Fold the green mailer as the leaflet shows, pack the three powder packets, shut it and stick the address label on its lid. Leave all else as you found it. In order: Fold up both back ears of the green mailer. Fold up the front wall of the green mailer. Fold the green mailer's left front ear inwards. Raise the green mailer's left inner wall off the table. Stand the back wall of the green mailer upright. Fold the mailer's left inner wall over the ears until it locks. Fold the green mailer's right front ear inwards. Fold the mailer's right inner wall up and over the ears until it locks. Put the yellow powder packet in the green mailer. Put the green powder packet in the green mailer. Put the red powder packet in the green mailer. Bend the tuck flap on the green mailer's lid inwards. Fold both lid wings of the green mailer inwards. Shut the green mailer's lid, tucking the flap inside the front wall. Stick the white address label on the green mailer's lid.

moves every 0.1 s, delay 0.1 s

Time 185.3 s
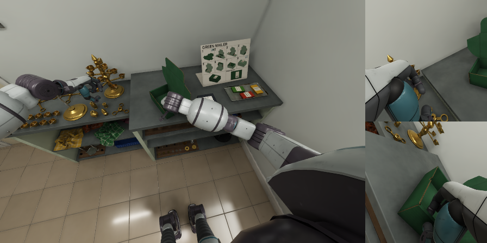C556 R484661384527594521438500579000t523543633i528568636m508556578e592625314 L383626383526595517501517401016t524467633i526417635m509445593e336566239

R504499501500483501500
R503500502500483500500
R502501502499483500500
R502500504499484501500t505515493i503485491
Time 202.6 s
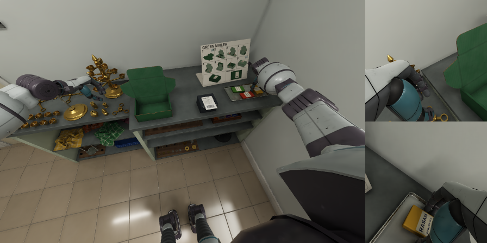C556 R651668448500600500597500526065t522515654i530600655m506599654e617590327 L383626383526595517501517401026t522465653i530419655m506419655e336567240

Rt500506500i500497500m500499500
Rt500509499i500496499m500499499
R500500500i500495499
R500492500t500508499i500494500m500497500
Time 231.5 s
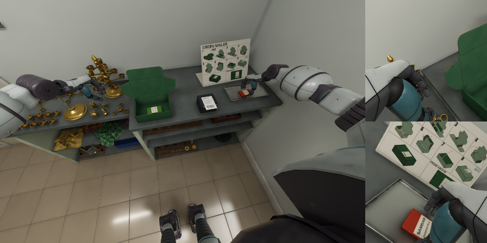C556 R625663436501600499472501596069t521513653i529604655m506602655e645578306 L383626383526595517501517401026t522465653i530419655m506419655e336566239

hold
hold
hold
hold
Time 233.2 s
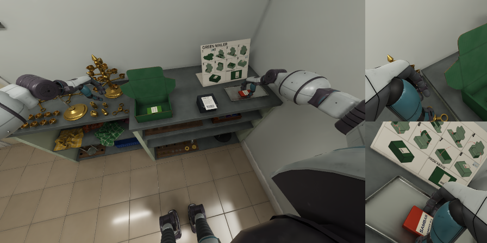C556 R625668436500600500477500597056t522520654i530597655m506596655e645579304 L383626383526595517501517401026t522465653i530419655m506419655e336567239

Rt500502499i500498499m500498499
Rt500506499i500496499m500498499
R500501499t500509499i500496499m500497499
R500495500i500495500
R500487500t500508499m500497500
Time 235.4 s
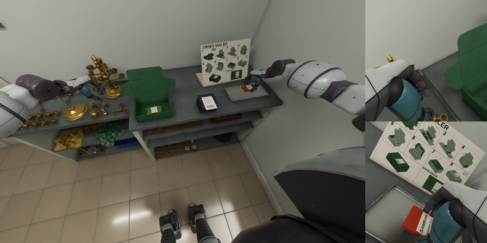C556 R626652435500600500477500597054t521521653i530595655m506595655e650571300 L383626383526595516501517401026t522465653i530419655m506419655e336566239

R489469488
R480477489
R471485490
R464490490t501508499
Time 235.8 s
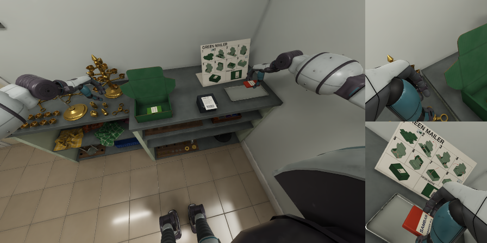C556 R621640430500600500477500597054t521521653i530595655m506595655e655564296 L383625383526595517501517401026t522465653i530419655m506419655e336566239

R458495490
R454499490
R449503490e494505508
R447506489
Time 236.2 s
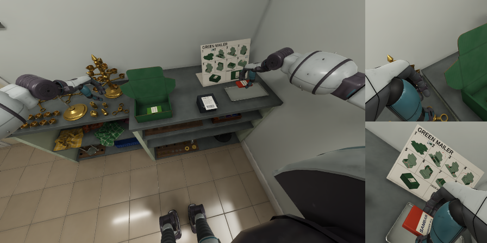C556 R603637425500600500477500597053t522521653i530595655m506595655e655565296 L383626383526595516501517401026t522465653i530419655m506419655e336566239

R445506490
R445508489
R445507489
R447505489500501500500
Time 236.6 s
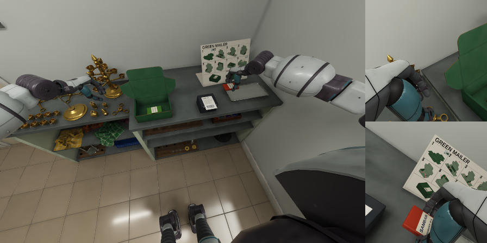C556 R580640421500600500477500597053t522521653i530595655m506595655e651570301 L383626383526595516501517401026t522465653i530419655m506419655e336566239

R451503489e485513515
R454501488
R456499488
R457498488
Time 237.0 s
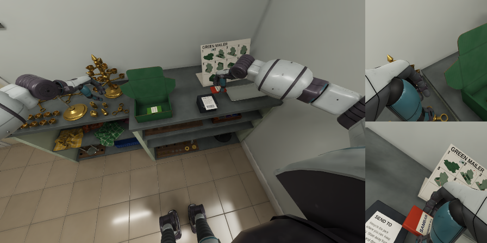C556 R558641416500600500479500598053t522521653i530595655m506595655e644576307 L383626383526595516501517401026t522465653i530419655m506419655e336566239

R458498487
R458498487
R457498487e480511515
R458498487e479510516
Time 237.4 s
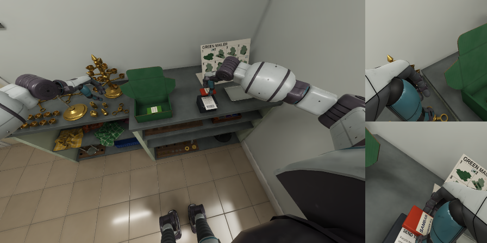C556 R540640410500600500479500598053t522521653i530595655m506595655e637582313 L383625383526595516501517401026t522465653i530419655m506419655e336566239

R458498487e478512515
R458500486e476515515
R458499487e474514515
R458500486500501500500e472514515
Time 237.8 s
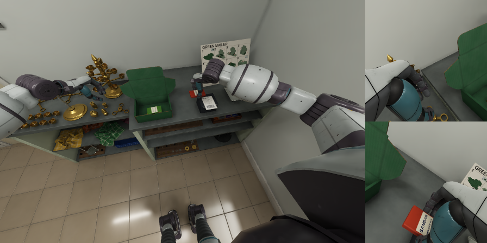C556 R521639405500600500479500598053t522521653i530595655m506595655e627588319 L383625383526595516501517401026t522465653i530419655m506419655e336566239

R457500486e471513514
R458501486e470513514
R458502486e469513513
R458503485e468514512
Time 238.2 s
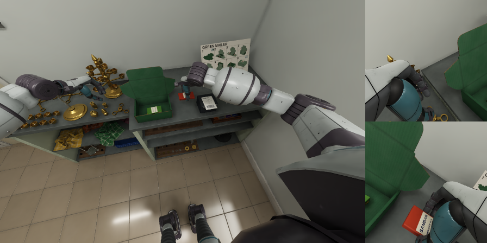C556 R503640399500600500480500598053t522521653i530595655m506595655e615594326 L383625383526595517501517401026t522465653i530419655m506419655e336566239

R458502486e467513512
R458502486e466512511
R458503488e464511511
R458504490e462510510
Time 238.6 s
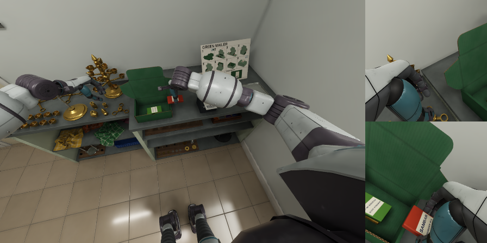C556 R485641393500600500480500598053t522521653i530595655m506595655e601599331 L383626383526595516501517401026t522465653i530419655m506419655e336566239

R457507492e461510509
R457507494500500500500e460509508
R457507496e459508507
R458507496e460507506
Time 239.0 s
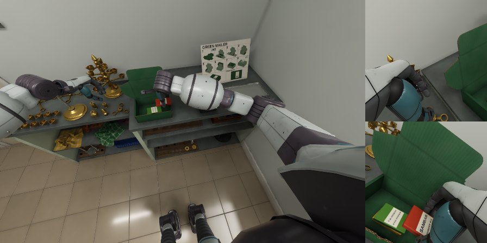C556 R466643390500600500480500598053t522521653i530595655m506595655e584603335 L383625383526595516501517401026t522465653i530419655m506419655e336566239

R464506497e466505504
R473504498e474503502
R485502499
hold
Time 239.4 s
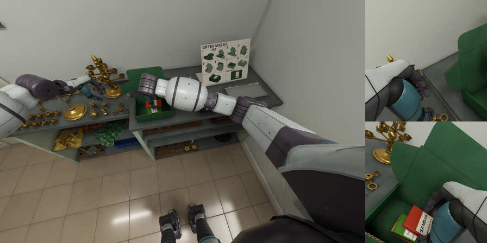C556 R451646388500600500480500598053t522521653i530595655m506595655e569606337 L383626383526595517501517401026t522465653i530419655m506419655e336566239

hold
hold
hold
R500500500500501500500
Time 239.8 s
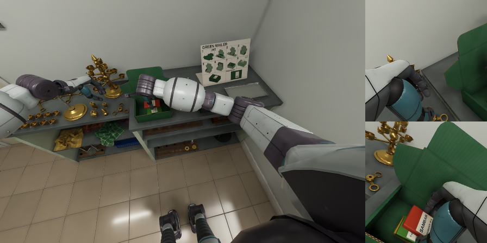C556 R450646388500600500480500598053t522521653i530595655m506595655e568606337 L383626383526595517501517401026t522465653i530419655m506419655e336566239

R500507501
R499521503
R499530503
R500529503e500508495
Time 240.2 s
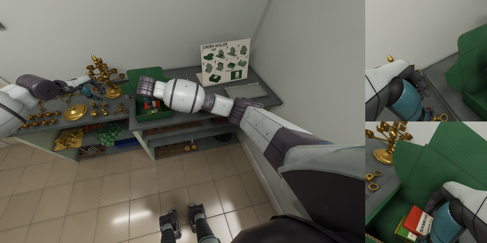C556 R449650389500600500480500598053t522521653i530595655m506595655e567608336 L383626383526595517501517401026t522465653i530419655m506419655e336566239

R500521502
R500514501
R500509499t500504500i500497500m500498499
Rt501500500i500499500m500499500
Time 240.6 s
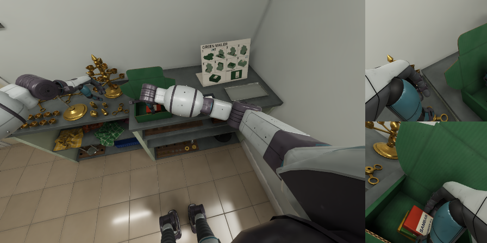C556 R449660390500600500481500598053t522521653i530595655m506595655e567611334 L383626383526595516501517401026t522465653i530419655m506419655e336566239

Rt500499500i500501500m500501500
hold
Rt500499500i500501500m500502500
Ri500502500
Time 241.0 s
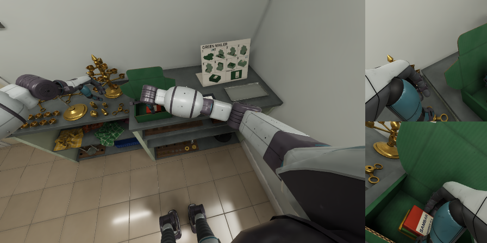C556 R449661390500600500481500598056t522519653i530596655m506596655e567611334 L383626383526595517501517401026t522465653i530419655m506419655e336566239

Rt500495500i500506500m500505500
Rt499494500m500506500
Rt499496500
hold
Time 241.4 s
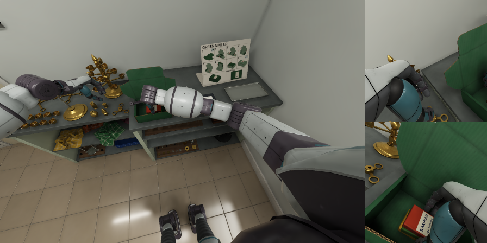C556 R449661390500600500481500598067t522514653i530602655m506602655e567611334 L383625383526595517501517401026t522465653i530419655m506419655e336566239

hold
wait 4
Le502508499
Le504516498
Le505520498
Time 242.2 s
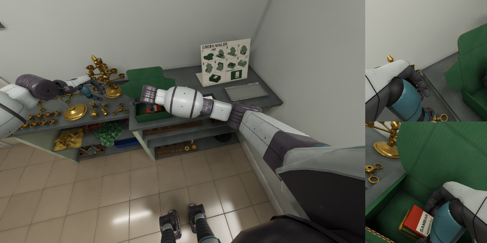C556 R449661390500600500481500598068t521514653i530602655m506602655e567611334 L383625383526595517501517401026t522465653i530419655m506419655e336568239

Le505520498
Le505520498
L500500500e506520498
L500501499e507521498
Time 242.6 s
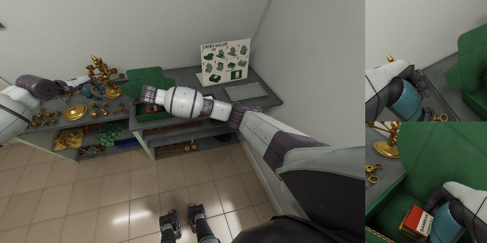C556 R449661390500600500481500598068t521514653i530602655m506602655e567611334 L383625383526595517501517401026t522465653i530419655m506419655e338576238

Le508521498
L500501500e509523500
L499501500e510523500
Le511523500
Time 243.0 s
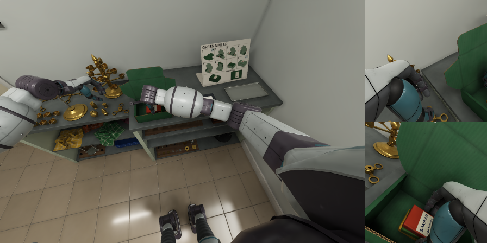C556 R449661390500600500480500598068t521514653i530602655m506602655e567611334 L383625383526595517501517401026t522465653i530419655m506419655e342585237

hold
hold
hold
hold
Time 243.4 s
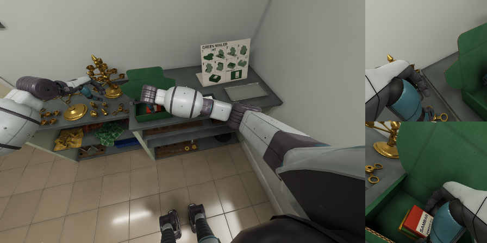C556 R449661390500600500481500598068t521514653i530602655m506602655e567611334 L383626383526595517501517401026t522465653i530419655m506419655e344592237

R500489499t500504500i500498500m500498500
R500478498t500507500i500495500m500494500
R500467497t500510500i500491500m500491500
R501463496t500511500i500490500m500489500e502486510
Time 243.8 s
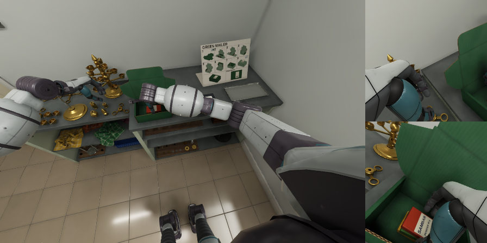C556 R449657389500600500480500598063t522517653i530600655m506600655e567610334 L383626383526595517501517401026t522465653i530419655m506419655e344591237

R503459495502499500500t500510500i500489500m500489500e506484511
R506458493504498501500t500509500i500489500m500494500e510486508
R509457491505496501500t500502500i500494500m500495500e514487506
R510457489506496502500t500502500i500496500m500496500e517486505
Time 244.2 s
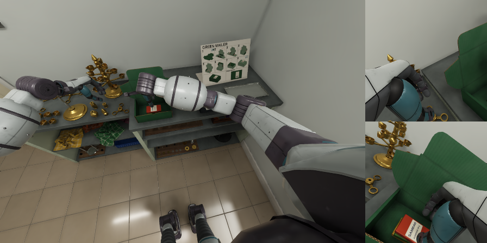C556 R451640387499600503479496598038t522529653i530587655m506587655e570604338 L383626383526595517501517401026t522465653i530419655m506419655e344591237

R511458490508495502500m500499500
R511459492508495502500t500506499i500495499m500498499
R511461495507495502500t500502500i500499500m500499500
R509462500507496502500t500503499i500498499m500498499e514484506
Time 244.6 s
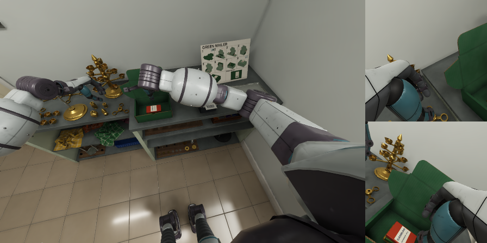C556 R455621383495599515472484595031t522532653i530582655m506585655e578599340 L383626383526595517501517401026t522465653i530419655m506419655e344591237

R505464507506497501500t500499500i500502500m500499500
R502466514503498501500
R499465524502498501500 L499500500
R496464531502499501500e493477512
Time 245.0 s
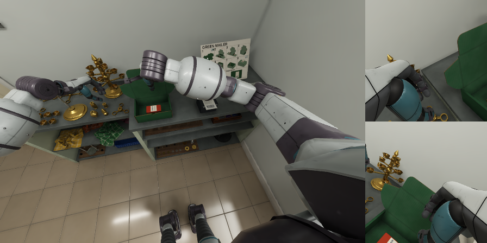C556 R458605386492597523468476592029t522533653i530582654m506583654e582592342 L383625383526595517501517401026t522465653i530419655m506419655e344591237

R493465537
R492471538500500500500
R492484534497500499500
R493498528494501498500
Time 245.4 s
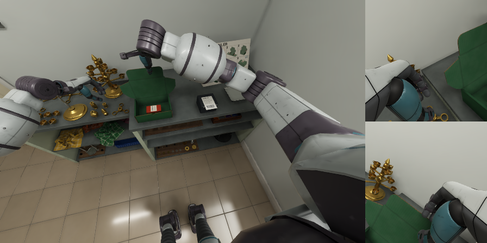C556 R455590401492597524467475591029t522533653i530583654m506583654e577583348 L383626383526595517501517401026t522465653i530419655m506419655e344591237

R495509520493501498500
R497515512493500498500e491497502
R499511505
R500503501
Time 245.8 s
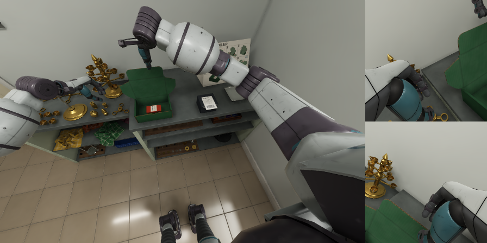C556 R453593410495599514467486593030t522533653i530583654m506583654e571580350 L383626383526595517501517401026t522465653i530419655m506419655e344591237

R500501499500500500500
hold
R499501500t500501500i500499500m500499500
R500510502t500504500i500496500m500495500
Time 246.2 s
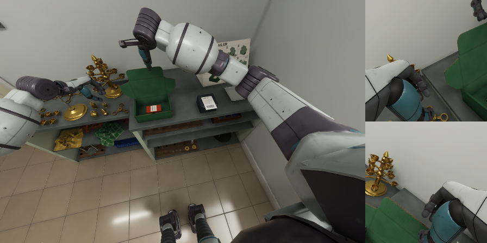C556 R453594410495599513467486594030t522533653i530583654m506583654e571580350 L383626383526595517501517401026t522465653i530419655m506419655e344591237

R500520504498500499500
R500524505i500496500m500495500
R499522504498500499500t500503500i500496500m500495500
R500514502i500496500m500495500
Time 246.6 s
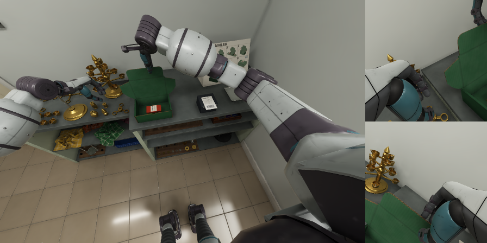C556 R453601411496599511467489594021t522537653i530579654m506578654e571583349 L383626383526595517501517401026t522465653i530419655m506419655e344591237

Rt500503500i500496500m500495500
R500500500t499503500i500496500m500495500
Rt499503500i500496500m500495500
Rt500503500i500496500m500495500
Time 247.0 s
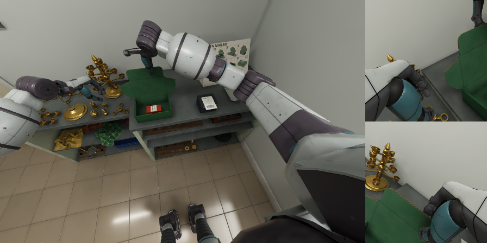C556 R453604412497599510467490594013t522540653i530574654m506572654e570584348 L383626383526595517501517401026t522465653i530419655m506419655e344591237

R500500500501500501500t500504500i500495500m500495500
R502501495507500503500i500495500m500496500
R503502490514500505500t500504500i500495500m500497500e520512492
R504503487517500506500t500504500i500495500e523515490
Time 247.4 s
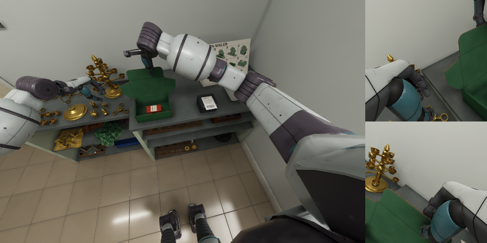C556 R453604411495599514467485593003t521544653i530569655m506566655e572586347 L383626383526595517501517401026t522465653i530419655m506419655e345591237

R504502488518500506500t500499500i500499500e521517488
R503504489518500506500t500504499i499496498m500498499e518519486
R502506490518500506500t501509497i499493497m500497498e517521484
R502507490518500506500t501513496i499490496m500496498e515522484
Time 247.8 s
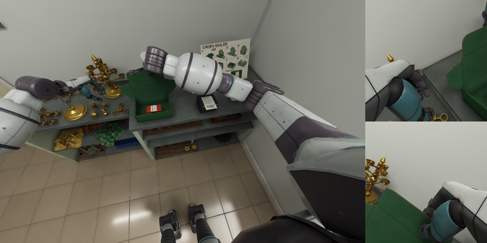C556 R454605407487591539470459586001t522545653i530567655m506565655e581593342 L383625383526595517501517401026t522465653i530419655m506419655e344591237

R502508491518500506500e514522483
R502509491518500506500t501512496i500490496m501495498
R502511492518500506500
R502513493518500506500i500489496 L500501501499500500500
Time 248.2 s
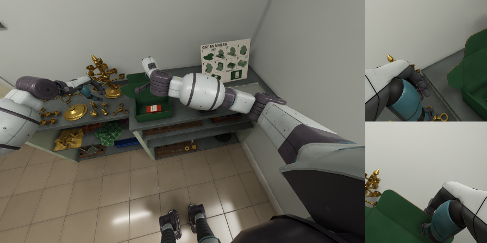C556 R455606404479576561475435572000t521547652i530567655m506564654e586602336 L383625383526595517501517401026t522465653i530419655m506419655e344591237

R502514494518500506500
R501516495518499506500e506522481
R501517496518499506500e504520482
R501517497518500507500t502509498m500493497e501520483
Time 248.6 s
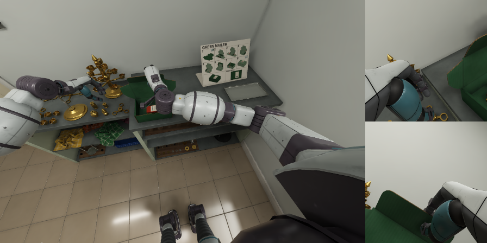C556 R455608401473556578482417553000t521548652i530568655m506565655e590611328 L383626383526595516501516401026t522465653i530419655m506419655e344591238

R500518498518500507500
R500520499518500506500
R500522499518500506500
R499526500513500504500
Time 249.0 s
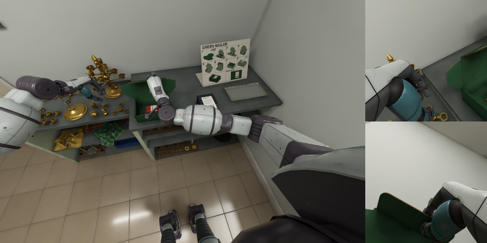C556 R456612400469530590490405529000t521549652i530567655m506566655e589619321 L383626383526595516501516401026t522465653i530419655m506419655e344591238

R499528502506500502500t501507498i499492497m501494497e492507496
Rt501503499i500498499m500498499
R499507502498500499500t500502499i500501500m500499500
R499502501496500499500t500501500
